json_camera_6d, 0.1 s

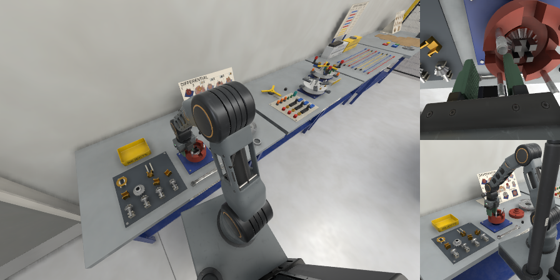R -121 54 728, 0 62 78, 76 -51 41, 38. Base. Camera 1564, 0 -63 -77
{"arm": {"position": [-0.121, 0.054, 0.728], "rotation": [-0.653, -0.593, 0.471, 0.758, -0.507, 0.411], "gripper": 0.038}, "base": [0.000, 0.000, 0.000]}

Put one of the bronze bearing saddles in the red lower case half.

{"arm": {"position": [-0.161, 0.085, 0.712], "rotation": [-0.734, -0.532, 0.421, 0.679, -0.570, 0.462], "gripper": 0.038}, "base": [0.000, 0.000, 0.000]}
